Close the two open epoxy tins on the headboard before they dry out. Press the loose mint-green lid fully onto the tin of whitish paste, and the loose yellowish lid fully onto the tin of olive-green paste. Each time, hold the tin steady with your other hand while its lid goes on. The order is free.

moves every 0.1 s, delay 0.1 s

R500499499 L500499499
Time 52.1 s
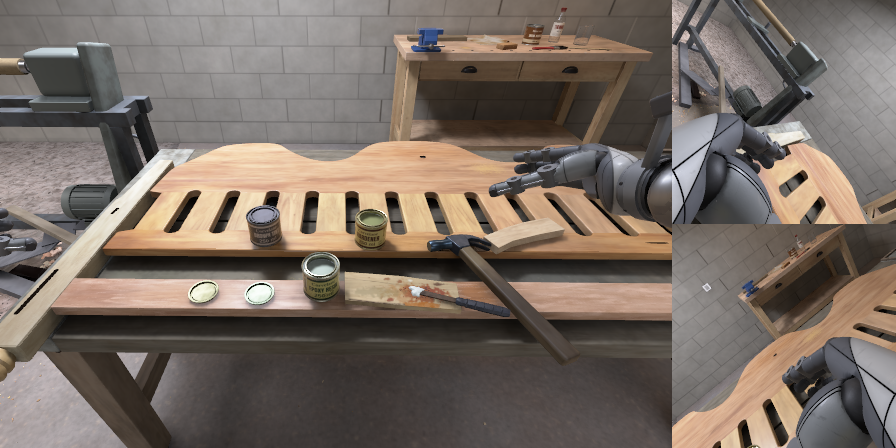C537 R560560360426542553563514576104t509490633i525612635m507613635r489613631e640587276 L394569338561526575579480443103t509510633i525388635m506387635r489387631e356603222

hold
Lr500511501
Lr499545493
Li501500500r499563468
Lr500551443
Lr500522451
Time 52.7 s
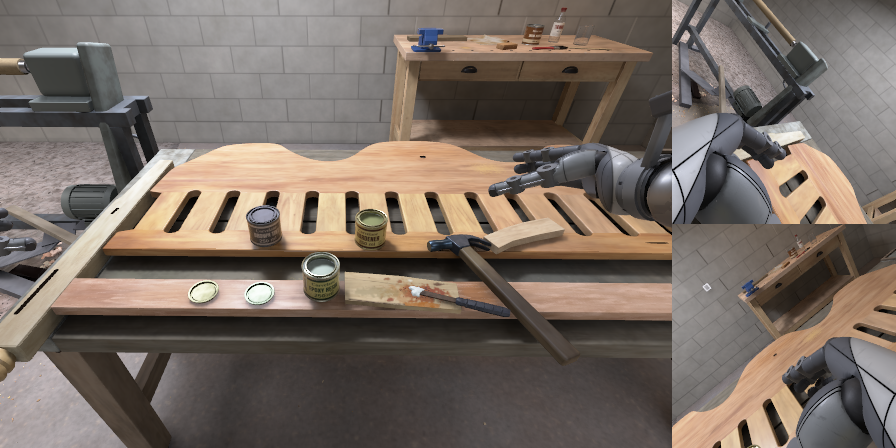C537 R560560360426542553563514576104t509490633i525612635m507613635r489613631e640587276 L394569338561526575579480443103t509510633i526388635m506387635r488454597e356603222

Lr501503475
Lr501499493
Lt500498501i500501500
R499502502500499500500t501503501i500497501m500496500r500496500 L506503502500503503500t501494501i500504501m500504500
R497506508500498499500t501505501i500495501m500495500r500495500 L514510508499507509500t501491501i500507501m500507500
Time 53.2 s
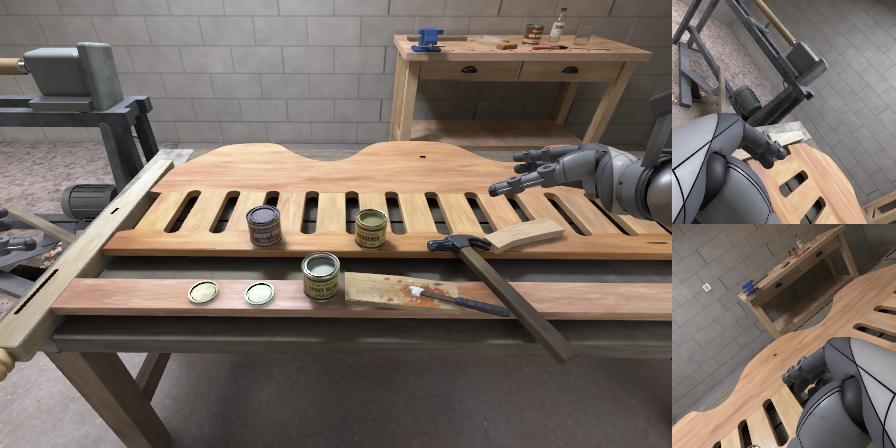C537 R560560360426542553563514577104t509490633i525612635m507612635r489613631e640587276 L394569338561526575579481442103t509509633i526389635m506388635r489456571e356603222

R494511513500497498500i500496500m500495500r500495500 L518514512497510513500t502490500i500510500m500510500
R492513516500496497500m500499500 L519514512497511514500i500510500m500510500
R492514518500495496500t500507501i500498501m500497500r500499500 L518512511497512514500i500509499m500510500
R491515519500494495500t500500499i500499500m500499500 L517511510497512514500t500498499i500504500m500505500
R490517521500493495500t500506501i500495501m500498500 L516510510497512514500t501496500i500504500m500505500
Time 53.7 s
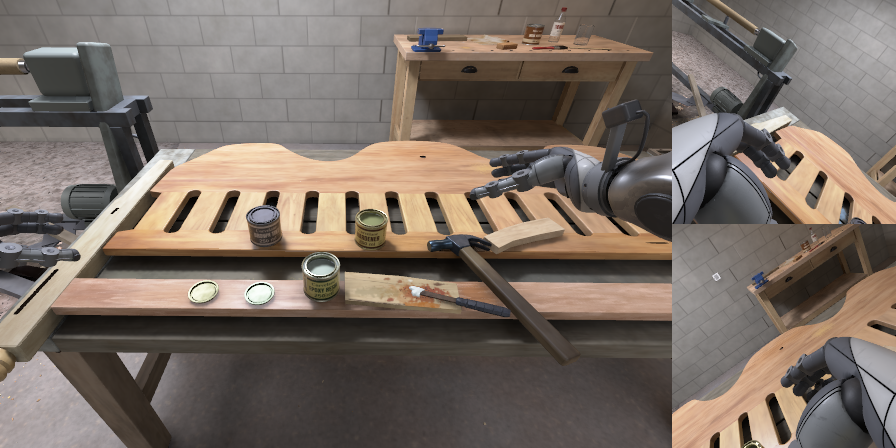C537 R556568369425547546557510582091t510499635i525606636m506606635r489607631e637590281 L405578345566547559568496427077t511497634i526404635m506403635r489456571e351594229

R489518522500492495500t500516502i500489501m500495501 L516510510497512514500t501495500i500503500m500504500
R490517523500492495500t500497499i500502499m500501500 L516510509497512514500t501496500
R490517523500492494500t499492498e487506515 L516510509497512514500t500497500
R489517523500492494500 L516509508498512514500t500488500i500507500m500507499r500500498
R489518523500491494500 L515509509498512514500t500497500i500502500m500502500r501500500
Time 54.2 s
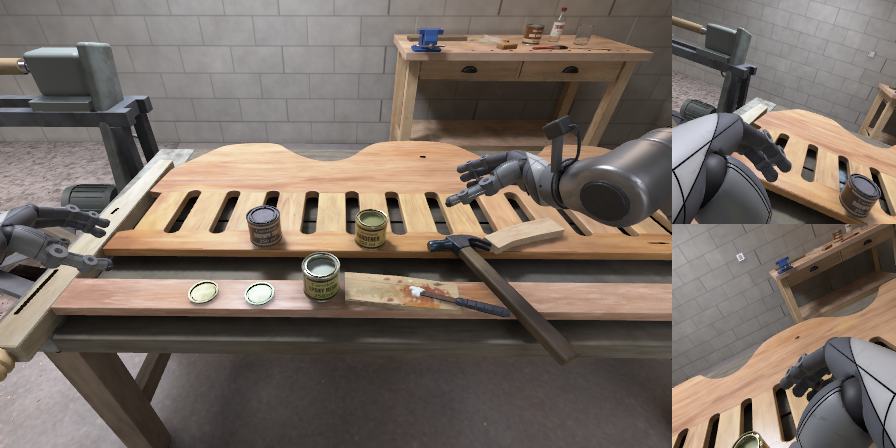C537 R549579381424556534544506590093t510497634i525606635m506607635r489607631e631592288 L413585350562566541550508413064t512489634i526409635m506409635r489456571e347582239

R489518523500491494500 L515510508497512514500t500502500i500498500m500498500r500500501
R489518523500492494500 L515509509497512514500i500496500
R489519522500492494500 L515509508497512514500
R489519521500492494500 L515509508497511514500
R489519520501492494500 L516510508498511513500
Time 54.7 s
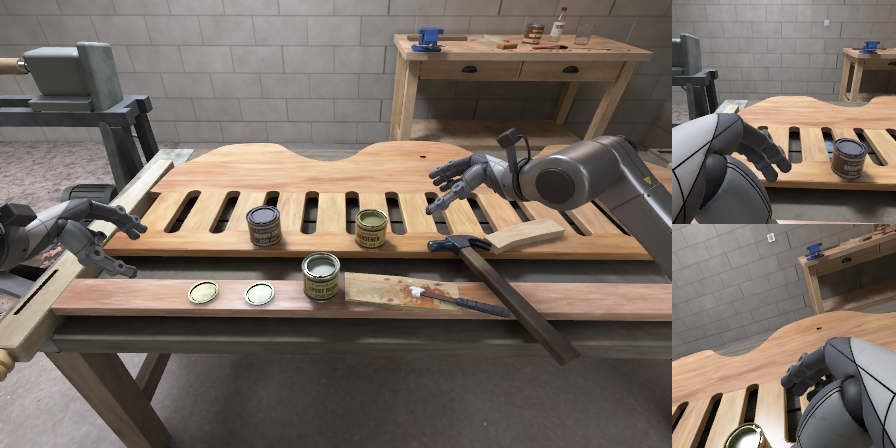C537 R543589393426564521529502596095t510496634i525606635m506607635r489607631e624593297 L421592354550583524527512404067t512491634i526407635m506407635r489456572e347573253

R489520519500493495500 L516510508498512514500
R489520516500494496500e482507514 L516511508497512514500
R490519513500495496500e483508511 L516512508497512514500
R491518509500496497500 L516514508497512514500
R492516505501497498500 L516514507498512514500
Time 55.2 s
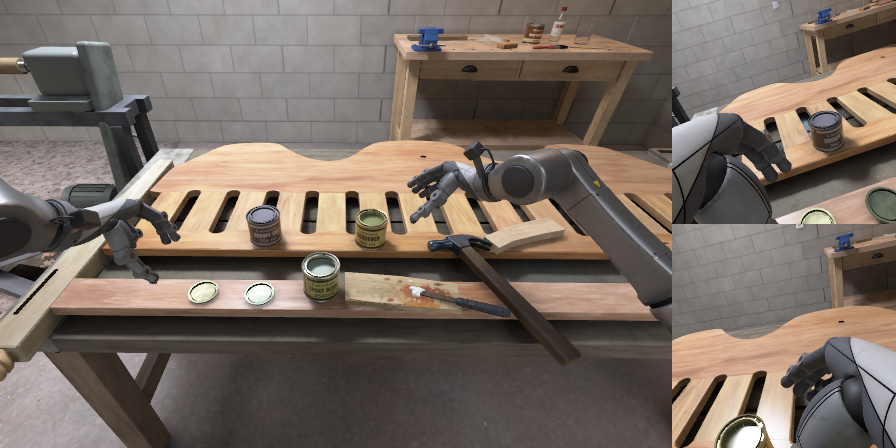C537 R537601401430570512518501598095t510496634i525606635m506607635r489607631e616595303 L428599358530595510502510401067t512491634i526407635m506407635r489456572e351573269

R494515502 L515516507498512514500
R496513501500500499500 L515519507497512514500
R497508500 L513522506497511514500
L511525505498511514500
L508526502498509511500
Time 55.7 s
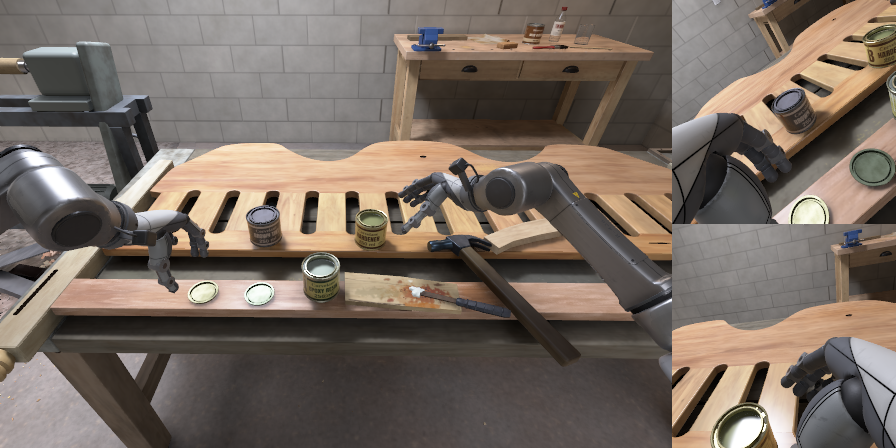C537 R535606402431571512517500599095t510496634i525606635m506607635r489607631e613597303 L434611362506600501478503402067t512491634i526407635m506407635r489456572e358576283

L504524500499506506500e508514507
L501517499500503503500
hold
L500500499
hold
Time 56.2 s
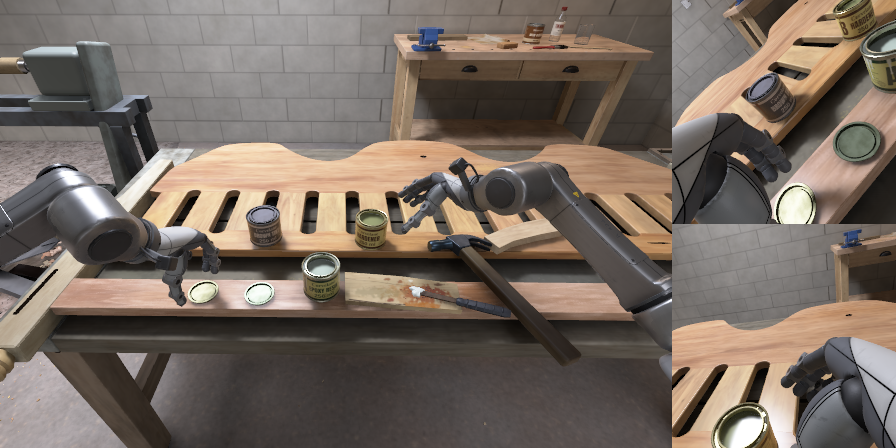C537 R535606402431571512517500599095t510496634i525606635m506607635r489607631e614597303 L435619362500600500472500404067t512491634i526407635m506407635r489456572e360580284

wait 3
R500498498 L500498498
hold
L501498499
hold
hold
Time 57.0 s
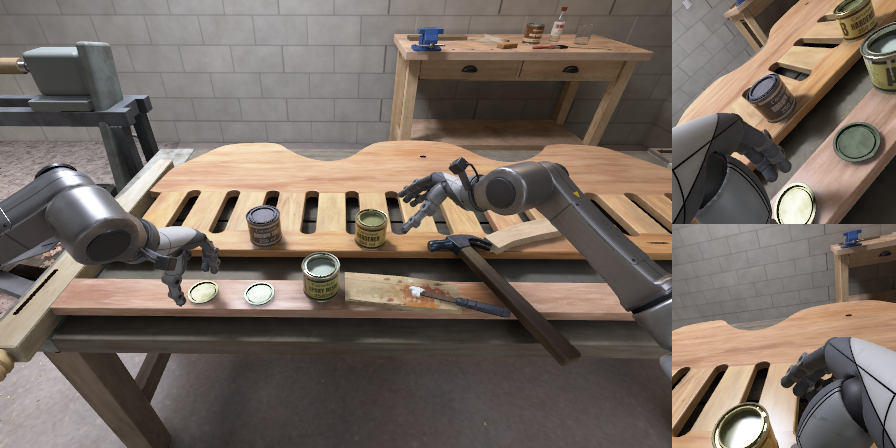C537 R535606402431571512517500599095t510496634i525606635m506607635r489607631e614597303 L435618362500600500473500404067t512491634i526407635m506407635r489456572e360580284

R496510505501500506500t500503500i500497500m500498500r500498500 L497504509
R490520511502500511500t500502500i500498500m500499500r500496500 L495510519
R484527514503500515500t500510501i500495501m500497500 L496516518
R480527512503500516500t500501500i500499500m500499500r500499500 L498520510
R478523507503501513500t500505500i500497500m500498500r500499500 L499518503
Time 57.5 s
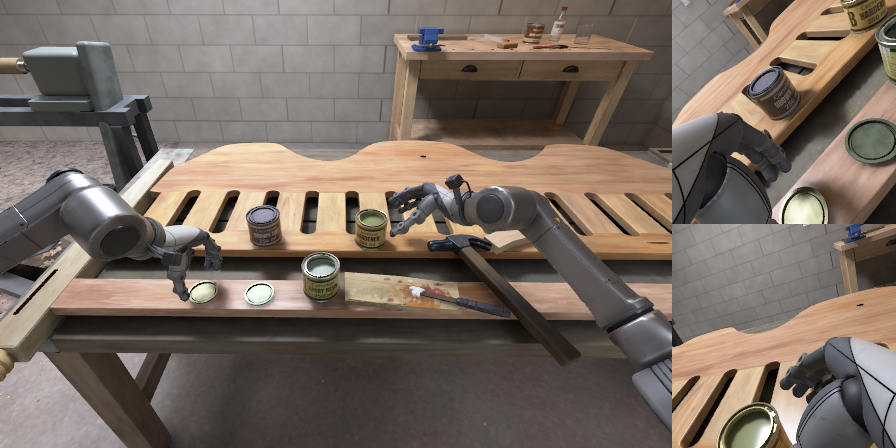C537 R528615407418556513516500599085t511502634i525602636m506604635r489604631e605608301 L433625368500600500472500404067t512491634i526407635m506407635r489456572e362583286

R478517504502501507500t500497500i500501500m500498500 L500512499
R481512503501501503500i500501500 L501506498
R485509502t500501500i500498500r500498500 L501501499t500498500i500502500m500502500
R491505500t501506500i500494500m500496500r500495500 Lt500495500r500500499
R498501499500500500500t502509500i500491500m500492500r500492500 L500500499t501486499i500507500m500506499r500500497
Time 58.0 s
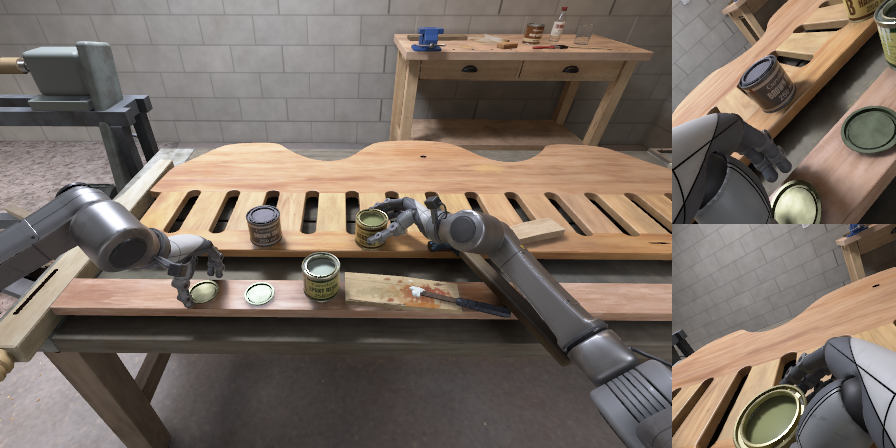C537 R519622410415550515517500599081t511503634i525599636m506602635r489601631e598614302 L433628369500600500473500404064t512489634i526409635m506409635r489456572e362585285

Rt502510500i500490500m500490500r500490500 Lt500497500i500502500m500501500r500501500
Rt502510500i500490500m500489500r500490500 Lt499504500i500499500
Rt500498500i500501500m500490500r500490500 Lr500500501
R500499499t500504500i500498500m500499500r500499500 L501499499
Rt501518499i499493500m500499500r500499500
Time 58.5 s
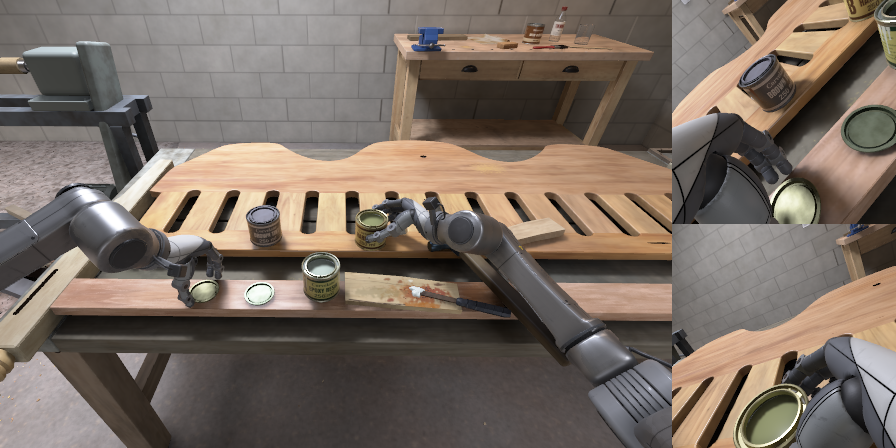C537 R519622410415550515517500599068t511507634i525592636m506590636r489589631e598614302 L433629369500600500473500404062t512488634i526410635m506410635r489457571e362585285

Rt502531496i499486499m500497499r500498500
Rt502531496i499485499m500493499 Lt501496500i500504500m500503500
Rt502530495i499482498m500490498 Lt501494500i500505500m500505500
Rt502530495 Li500505500
Rt502530495 Lt501496500i500505500m500505500
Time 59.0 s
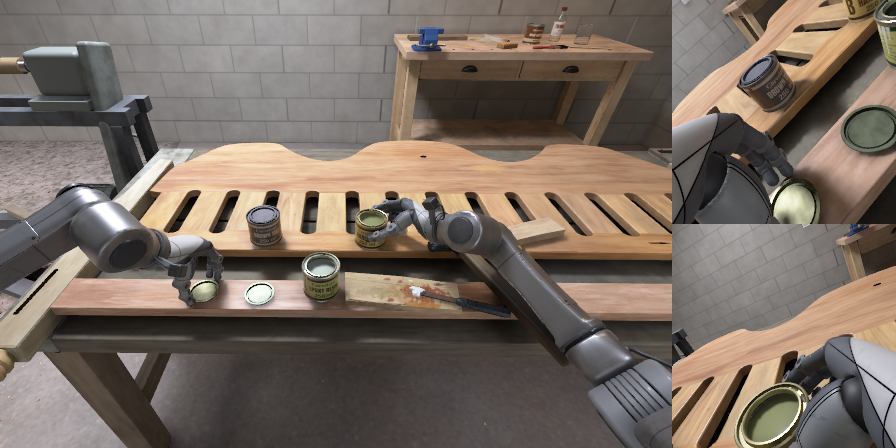C537 R519622410415550515517500599064t512511634i525591636m507592635r489591632e598614302 L433629369500600500473500404053t513483634i526414635m506414635r489457571e362585285

Rt502530495 Lt501496500i500505500m501505500
Rt502530495 Li500505500m501505500
Rt502530495 Lt501496500i500505500m500499500
Rt502530495 Lt501496500i500505500m500498500
Rt502530495 Lt501496500i500505500
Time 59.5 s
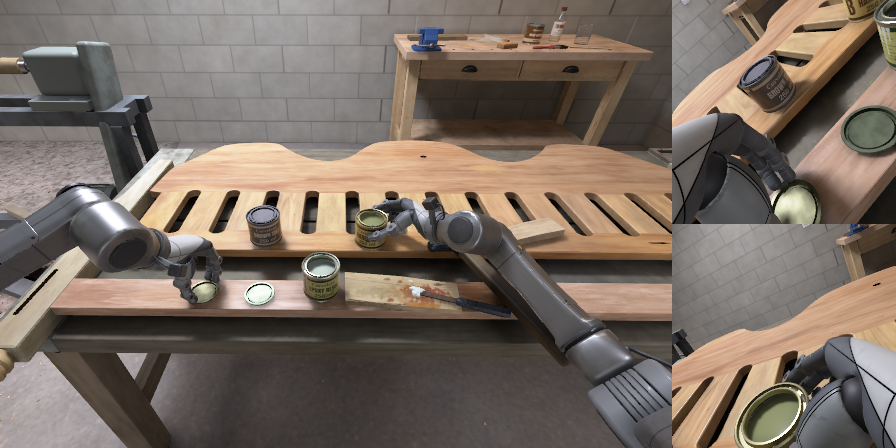C537 R519622410415550515517500599064t512511634i525591636m507592635r489591632e598614302 L433628369500600500473500404043t514479634i526421636m507418635r489457571e362585285

Rt502530495 Lt501496500i500506500
Rt502530495 Lt500501500i500506500
Rt502530495 Li500506500
Rt502530495 Lt500494499i499504499m500503500
Rt502530495 Lt502481496i499508497m500508498r500500498
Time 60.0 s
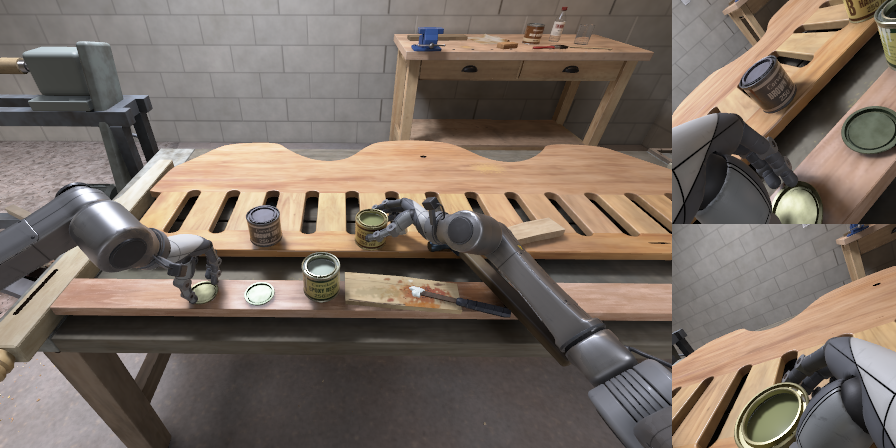C537 R519622410415550515517500599064t512511634i525591636m507592635r489591632e598614302 L433628369500600500473500404042t514480634i526427636m507417635r489457571e362585285

Rt502530495 Lt503471493i498513496m499512497r500500497
Rt502530495 Lt503469492i498515496m499510497r500500497
Rt502530495 Lt503470492r500500497
Rt502530495 L501499499t503470492r500500497
Rt502530495 Lt503470491r500499497
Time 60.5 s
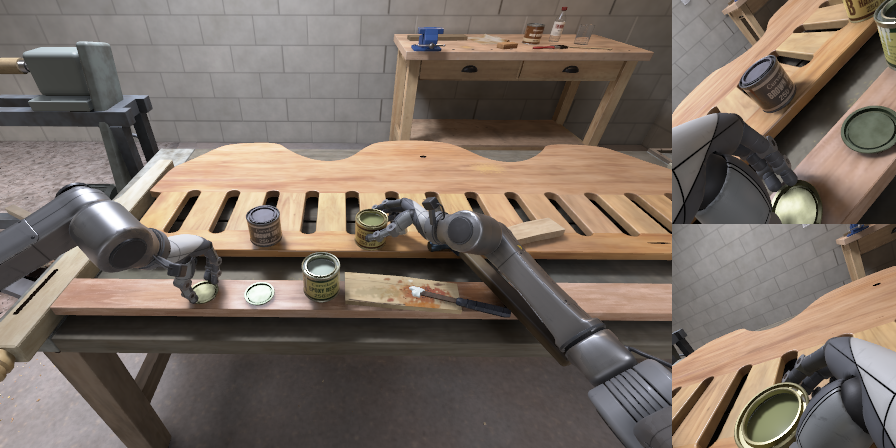C537 R519622410415550515517500599064t512511634i525591636m507592635r489591632e598614302 L433628369500600500473500404039t514478634i526425636m507420635r489456566e362585285

Rt502530495 Lt503470491r500499497
Rt502530495 L500498499t503470491r500499497
Rt502530495 L500497499t503470492r500499497
Rt502530495 L501490499t503471491
Rt502530495 L501479499t503471491r500499498
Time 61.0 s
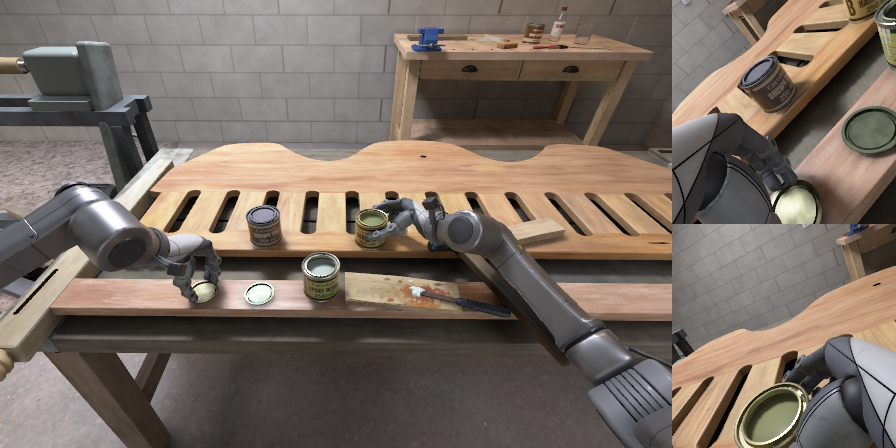C537 R519622410415550515517500599064t512511634i525591636m507592635r489591632e598614302 L433628369500600500473500404039t514477634i526425636m507420635r489455562e362584285

Rt501530495 L501467500t503471491r500499499
Rt501530495 L503458501t503471491r500499499e502485511
Rt501530495 L511456504500501500500t503471491e508487518
Rt501530495 L523460509500502500500t503471491
Rt501530495 L534470515500502500500t503471491
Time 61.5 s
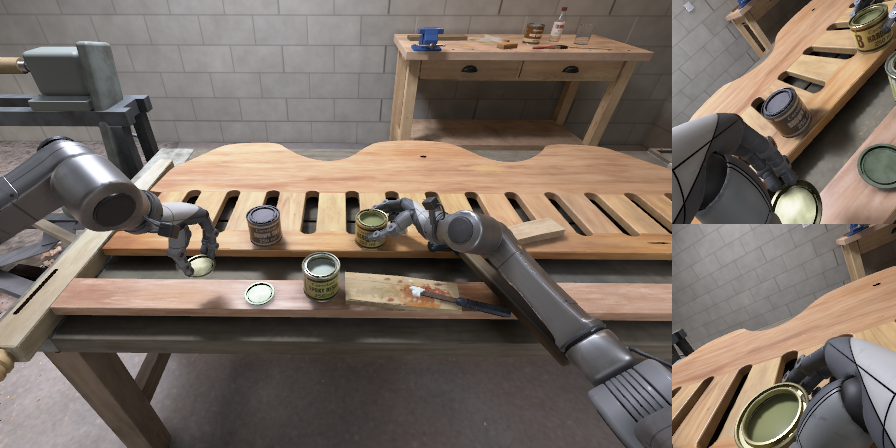C537 R519622410415550515517500599064t512511634i525591636m507592635r489591632e598614302 L436609370500600500472500404039t514477634i526424636m507420635r489453560e363577290

Rt501530495 L543483519500503500500t503471491
Rt501530495 L547493521500503500500t503471491
Rt501530495 L548497521500503500500t503471491
Rt501530495 L548498521500503500500t503471491e541505533
Rt501530495 L548499521501503500500t503471491e544505531
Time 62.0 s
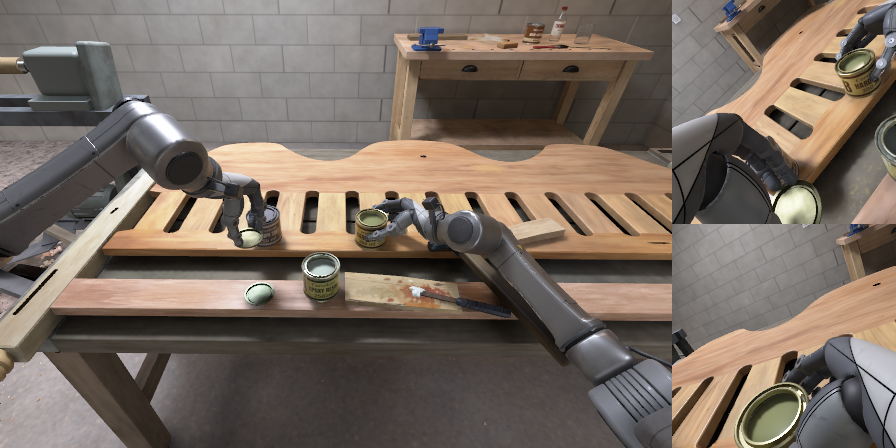C537 R519622410415550515517500599064t512511634i525591636m507592635r489591632e598614302 L459603381500600499467499406039t514477634i526424636m507420635r489453560e379575309

Rt501530495 L548500521501503500500t503471491
Rt501530495 L547499521501503500500t503471491
Rt501530495 L547499521501503500500t503471491
Rt501530495 L548499521501503499500t503471491
Rt501530495 L548500521501503499500t503471491e548499518
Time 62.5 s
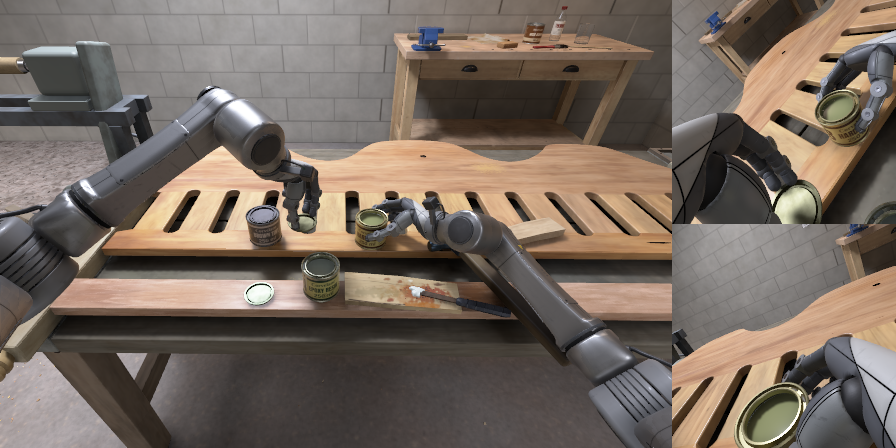C537 R519622409415550515517500599064t512511634i525591636m507592635r489591632e598614301 L484603393499600499461499408039t514477634i526424636m507420635r489453560e402574324

Rt501530495 L547500522t503471491e550497516
Rt501530495 L546500521502501500500t503471491e550496513
Rt501530495 L545500521t503471491
Rt501530495 L542503519t503471491
Rt501530495 L535507516501500499500t503471491
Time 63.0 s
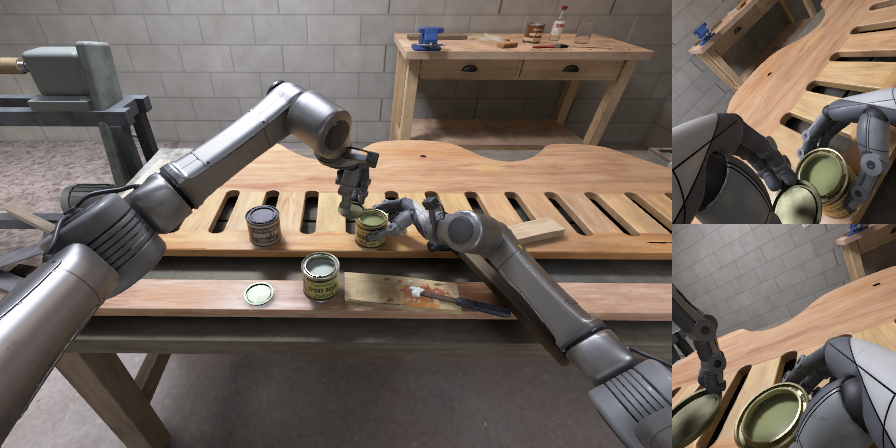C537 R519622409415550515517500599064t512511634i525591636m507592635r489591632e598614301 L509603405499600499459499409039t514477634i526424636m507420635r489453560e427571332

Rt501530495 L523512511t503471491
Rt501530495 L511516506t503471491
Rt501530495 L503513502t503471491
Rt501530495 Lt503471491
Rt501530495 L498501499t503471491
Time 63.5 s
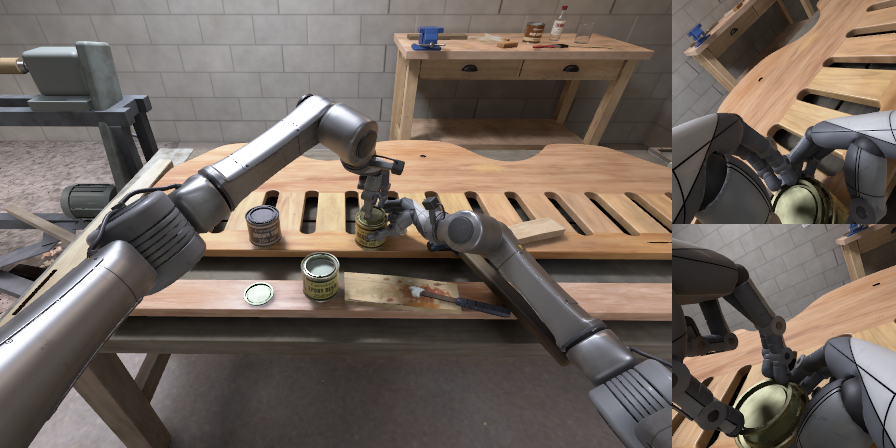C537 R519622409415550515517500599064t512511634i525591636m507592635r489591632e598614301 L519610409500600500459499409039t514477634i526424636m507420635r489453560e440571333

Rt501530495 Lt503471491
Rt501530495 Lt503471491
Rt501530495m500491499 Lt503471491
Rt501530495 Lt503471491
Rt501530495 Lt503471491
R498498498t501530495 L498499498t503471491
Rt501530495 Lt503471491
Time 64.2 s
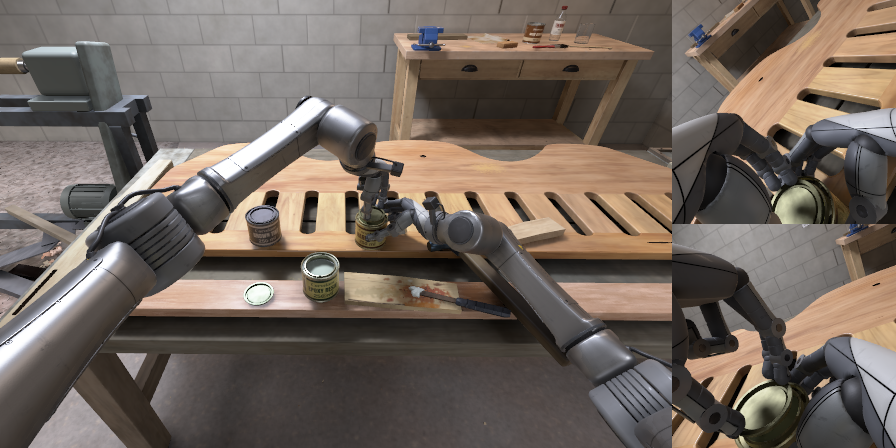C537 R519622409415550515517500599064t512511634i525591636m507592635r489591632e597614301 L518610409500600500459500409039t514477634i526424636m507420635r489453560e440571333

Rt501530495r501496499 Lt503471491
Rt501530495 L499498499t503471491
Rt501530495 L499499499t503471491
Rt501530495 L500501500501500499500t503471491
Rt501530495 L500504500t503471491
Rt501530495r500496500 L500505500500500499500t503471491
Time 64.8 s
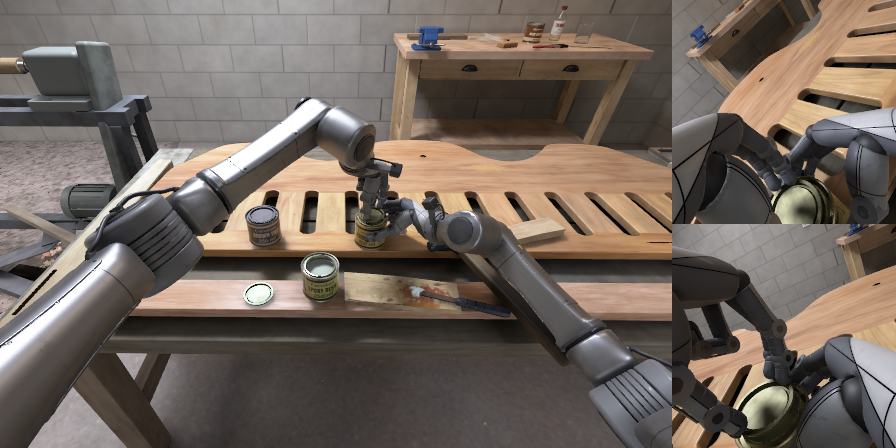C537 R519622409415550515517500599064t512511634i525591636m507592635r489591631e597614301 L518611410501600501459501409039t514477634i526424636m507420635r489453560e439572332

Rt501530495 L499504499500500499500t503471491
Rt501530495 L499503499t503471491
Rt501530495 L499502499t503471491
Rt501530495 Lt503471491
Rt501530495 L499500498t503471492
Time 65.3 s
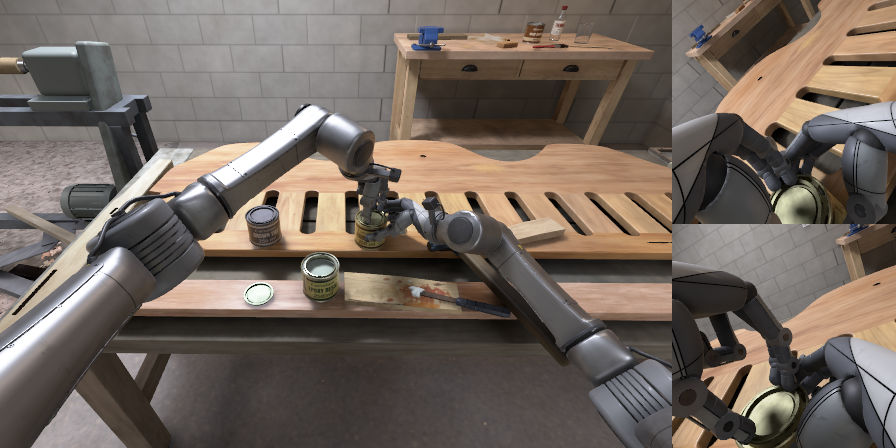C537 R519622409415550515517500599064t512511634i525591636m507592635r489591631e597614301 L518613410501600500459501409039t514477634i526424636m507420635r489453560e439573332

Rt501530495 Lt503471492
Rt501530495 Lt503471491
Rt501530495 Lt503471492
Rt501530495 Lt502479495i498511497m500508498r500501502
Rt501530495 Lt500493499i499501499m500502500r500501506
Rt501530495 Lt499503500i499494500m500498501r501503508
Rt501530495 Lt499504500i500493500r500503508
Rt501530495 Lt499505500i500493500m500498500r500501505
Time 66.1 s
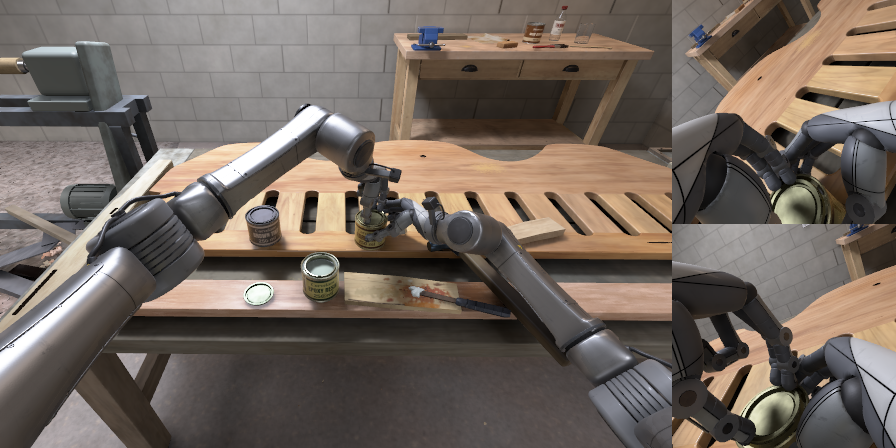C537 R519622409415550515517500599064t512511634i525591636m507592635r489591631e597614301 L518613410501600500459501409041t514477634i525422636m507419635r489456567e439573332

Rt501530495 Lt499505500r500500503
Rt501530495 Li500499500
Rt501530495 Lt499504500i500501500
Rt501530495 L499495499
Rt501530495 L499491499t500499500i500502500m500502500
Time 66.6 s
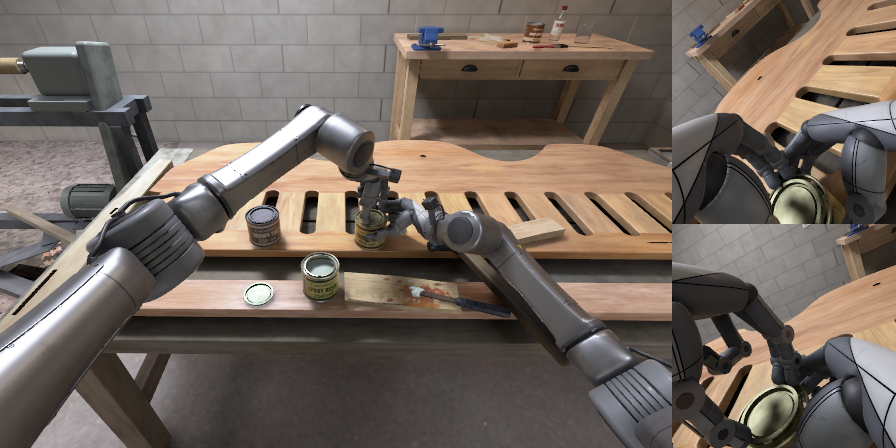C537 R518622409415550515517500599064t512511634i525591636m507592635r489591631e597614301 L518613410501600500459501409050t513483634i526417636m507417635r489457572e439573332

Rt501530495 L499490498t501493500i500505500m500505500
Rt501530495 Lt502490500i500508500m500508500
Rt501530495 L499497498t502489500i500506500m500510500
Rt501530495 L499499498t501496500i500506500m500505500
Rt501530495 L499500498t500497500i500505500m500504500
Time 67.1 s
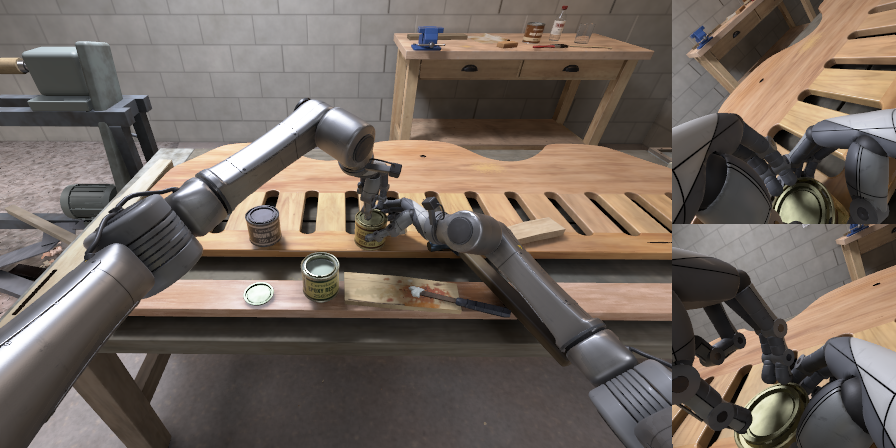C537 R519622409415550515517500599064t512511634i525591636m507592635r489591631e597614301 L518610410501600501459501409029t515472634i526426636m507428635r489457572e439572332

Rt501530495 L499502499t500497499i500503499m500502499
Rt501530495 L499502499t501485497i499507498m500508498r500499497
Rt501530495 L499503498t500499500i500501500m500501500r500499500
Rt501530495 L499506498t500497500i500502500m500501500r499500500
Rt501530495 L499508499t499506502i501497501m500496501r500501501
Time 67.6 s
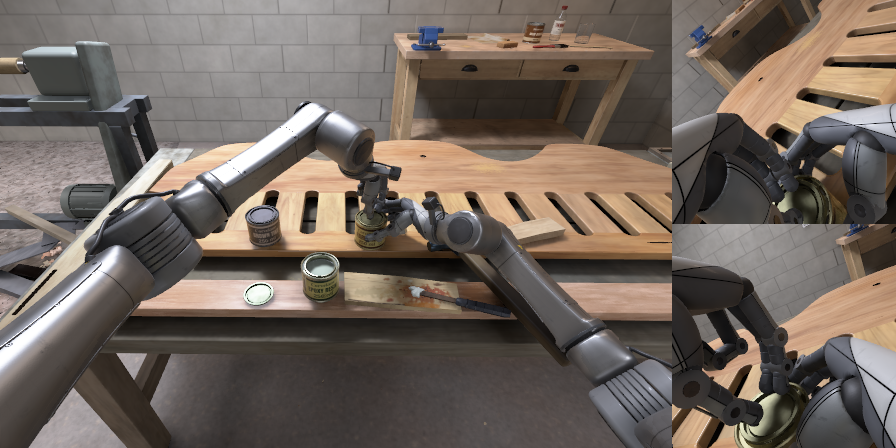C537 R519622409415550515517500599064t512511634i525591636m507592635r489591631e597614301 L518612410501600501459501409018t516466633i525431635m507432635r489456571e439573332

Rt501530495 L499509499m500498501
Rt501530495 L499513499t499504501e505510498
Rt501529495m500490499 L499516499t499505501i500497501m500498501
Rt501529495 L498518499t499505501i500497501
Rt501529495 L498518499t499506502i500497501m500497501
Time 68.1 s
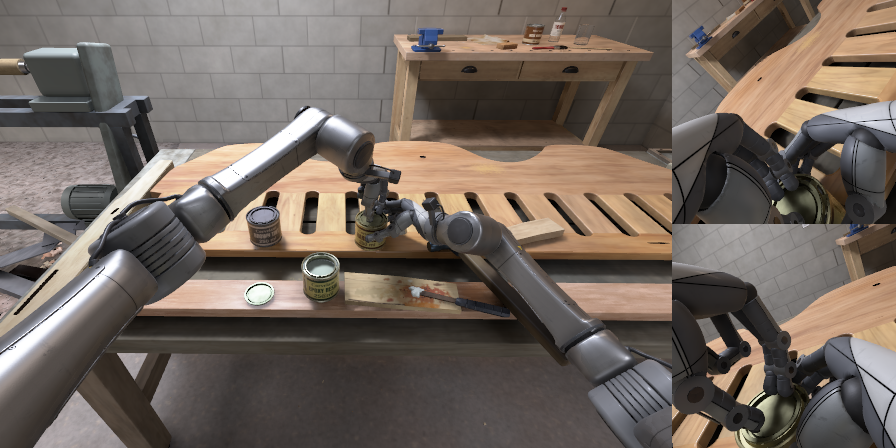C537 R519622410415550515517500599064t512512634i525591636m507593635r489591631e597614302 L519613411502600501459502409019t516467633i525431635m507431635r489457571e440574333

Rt501529495 Lt499506502
Rt501529495 Lt499507502
Rt501529495 Lt499508502i500496501m501497501
Rt500522497i499486499m500492499r500497500 L498516499t498510502i500494501m501494502
Rt500507500i500495500m500497500r500499500 L495502498t497515502i501489501m501490502
Rt500499500i500501500m500501500r500501500 L491486494t497520501i501484500m500485501
L479476485501499500500t496524500i500483499m500482500
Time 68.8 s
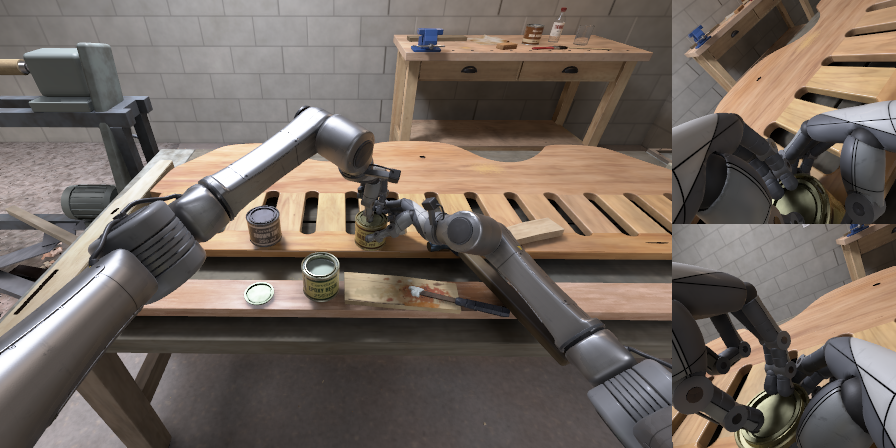C537 R519622410415550515517500599065t512511634i525591636m507592636r489591631e597614302 L518613410502600500459501409025t515469634i525427636m507428635r489457571e439574333

R501497497t500501500i500501500m500502500r500502500 L467474474501499500500t498511499i500491499m499489499e461501497
R507492496t500501500i500501500e501500498 L458484468500498500500i500495500m500494499e454507493
R516486495t500498500i500503500m500503500r500503500 L456493467499498500500t500502500i500495501m500496500e453510489
R524478493t499493500i500507500m500506500r500506500 L455498467499498501500t500501500
R525470490t498490500i499510500m500509500r500509500 L456500467498498501500i500498500
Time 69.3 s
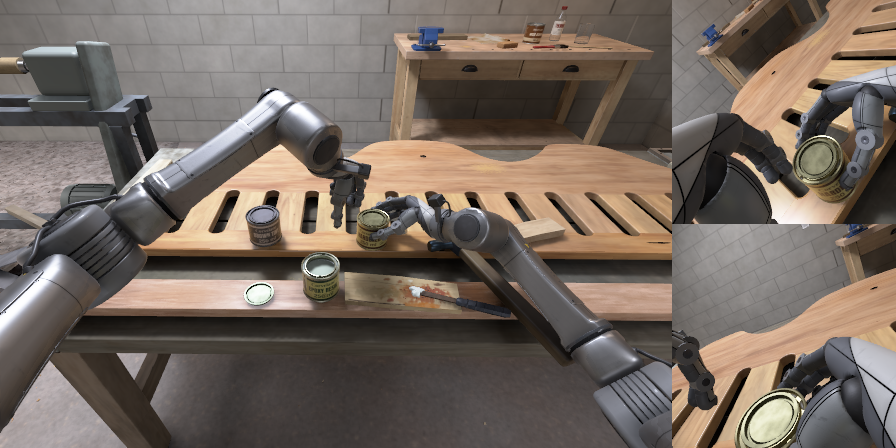C537 R524618408415550515517500599072t512508634i525596636m507596636r489594631e602612300 L499604396501600502461502408066t512491634i526408636m507408635r489457571e413576328

R511464482500497500500t498490500i500509500m500509500r500510500 L456499467498497501500
R494462474500494500500t499495500i500504500m500505500r500506500 L455499467
R479472467500491500500m500501500 L454499467499498501500e457505477
R469485461500490500500i500499500 L455501468499498501500e460506475
R465497457500489500500 L457507469499498500500
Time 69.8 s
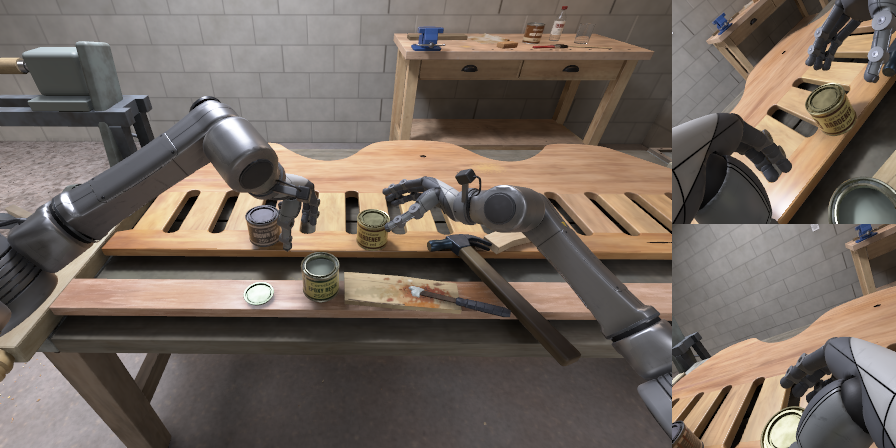C537 R525603398414550509510500599092t510497634i525606636m507605636r489605631e609607299 L478604380500600501465501406067t512491634i526407635m507407635r489457571e394577319

R466504458500489500500e494513493 L461514471498498500500
R470513462500491500500 L471524478
R475519469500493500500 L482531486
R482521478 L492531494
R488520485 L497526498
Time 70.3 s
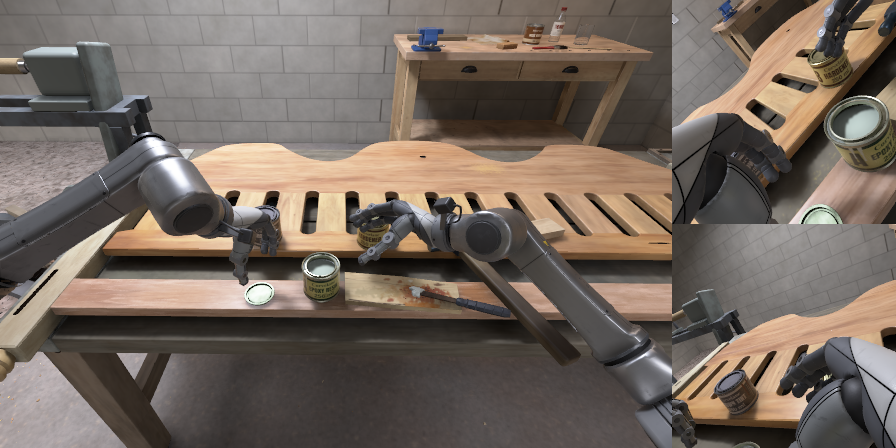C537 R509606378414551495494499600091t510497634i525605636m507605636r489605631e608614295 L462614368501600500467500405067t512491634i526407635m507407635r489457571e377582305

R495512492 L500514498
L500504499
hold
L500499499
R500499499
hold
L501499499
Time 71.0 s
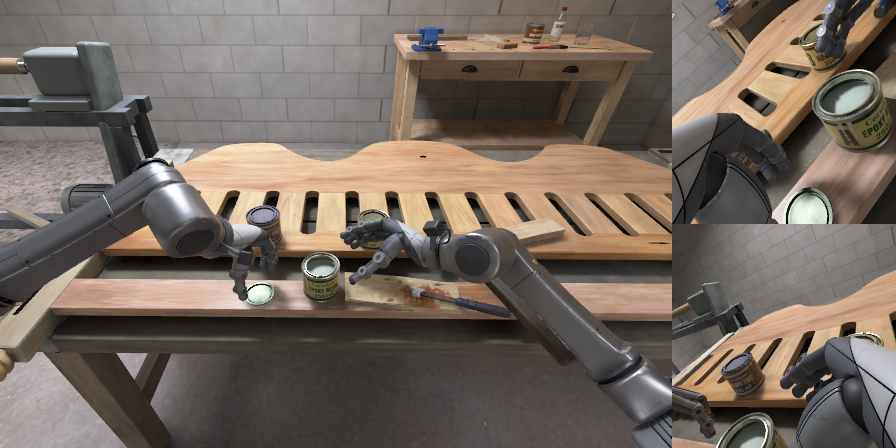C537 R506612373414550494493500600091t510497634i525605636m507605636r489605631e607617292 L461621367500600500468500405067t512491634i526407635m507407635r489457571e376585303

L502499499
R501499499
hold
hold
hold
R492505498t500502500i500498500m500498500r500498500 L500508500
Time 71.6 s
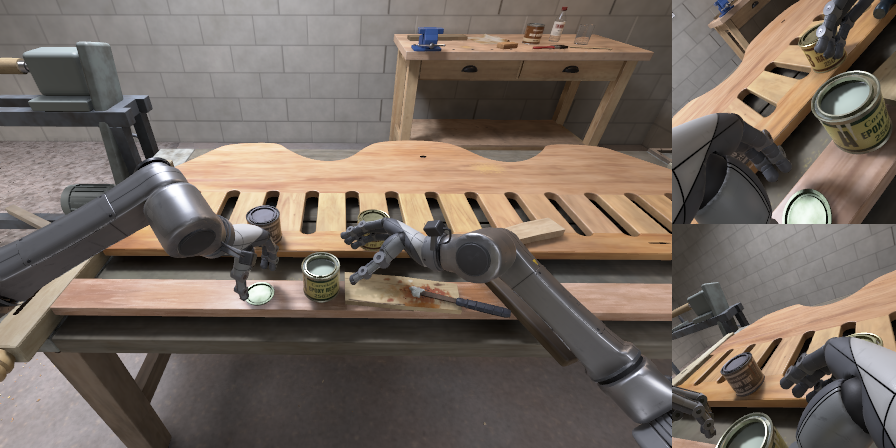C537 R506612374414550494493500600091t510497634i525605636m507605636r489605631e607617292 L461621367500600500468500405067t512491634i526407635m507407635r489457571e377585303

R484511496t500503500m500499500 L500516500e503513497
R480514496t500512501i500493501m500497500 L500518500
R480513497t500500499i500500499m500499500 L500513499
R481512497t500506500i500496500m500497500 L500506499
R484510497t499495499i500503499m500500499
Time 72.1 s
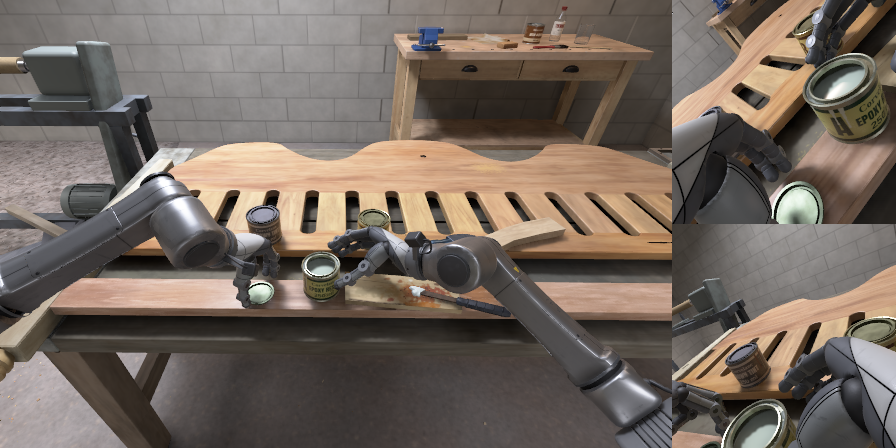C537 R498617372414550494493500600080t511505635i525600636m507603636r489603631e603620292 L461628368500600499467500405067t512491634i526407635m507407635r489457571e377589302

R487508498m500501500
R490506498500500500500t500499500i500499500m500499500r500498500e489506500 L501498499t500499500i500502500m500502500
R494503498t501506500i500493500m500494500r500495500 Lt500496500
Rt502510500i500490500m500491500r500492500 L500500499t501486499i499506500m500507499r500499498
Rt502510500i500490500m500490500r500490500 Lt500498500i500501500m500501500r500500501
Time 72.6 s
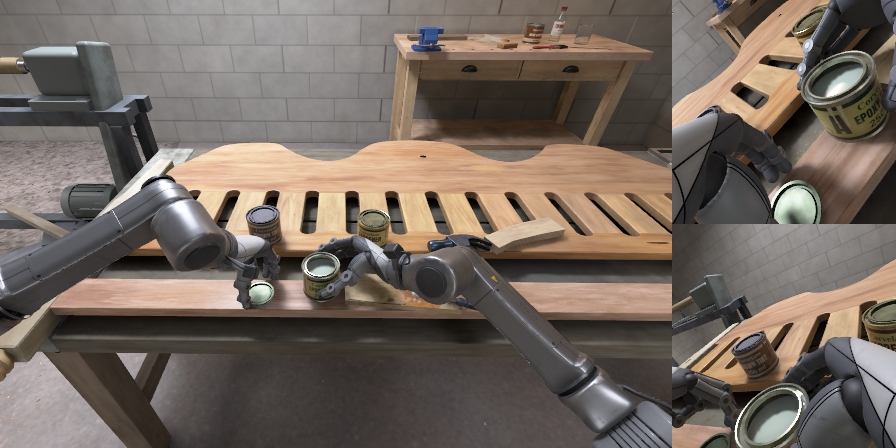C537 R492622372414550494493500600079t511504634i525598635m507600635r489601631e598623292 L461628368500600500468500405064t512490634i526409635m507409635r489457571e377589302

Rt502510500i500490500m500490500r500490500 Lt499503500i500499500r500500501
Rt500499500i500499500m500500499 Lm500497500
Rt500511500i499495500m500499500
Rt501523497i499489499m500496499r500498500 Lt500498500i500502500m500502500
Rt502531495i499484498m500492499r500497500 Lt501495500i500505500m500505500
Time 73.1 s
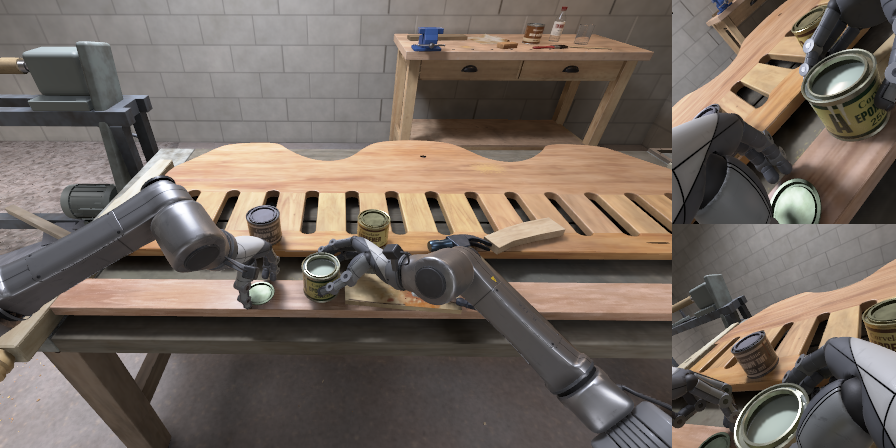C537 R492622372414550494493500600066t512510634i525591635m507593635r489589631e597623292 L461629368500600500468500405062t512488634i526410635m507410635r489457571e377589301

Rt502529496i499484499r500496500 Lt501495500i500505500
Rt502530495i499482498m500490499 Lt501496500i500505500m500505500
Rt502530495 Lt501496500i500505500m500505500
Rt502530495 Li500505500m500505500
Rt502530495 Lt501496500i500505500m500505500
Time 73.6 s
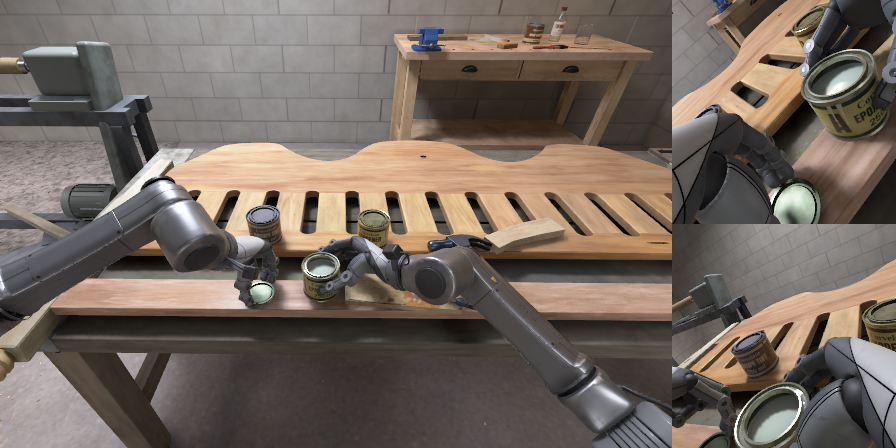C537 R492622372414550494493500600064t512511634i525591635m507592635r489590631e597623292 L461629368500600500468500405048t513482634i526418635m507417635r489457571e377589301

Rt502530495 Lt501496500i500505500m500499500
Rt502530495 Lt501496500i500505500
Rt502530495 Lt501496500i500505500
Rt502530495 Lt500501500i500506500
Rt502530495m499490499 Li500506500
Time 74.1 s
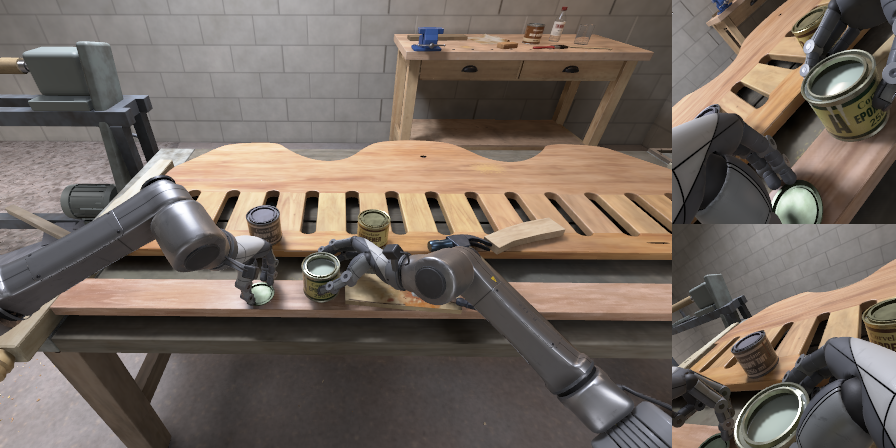C537 R492622372414550494493500600064t512511634i525591635m507592635r489590631e597623292 L461628368500600500468500405041t514478634i526424636m507417635r489457571e377589301

Rt502530495 Lt500494499i499503499m500502499
Rt502530495 Lt502482497i499507498m500508499r500500498
Rt502531495 Lt503472493i498512496m499512497r500500497
Rt502531495 Lt503469492i498515496m499511497r500500497
Rt502531495 Lt503470492r500500497
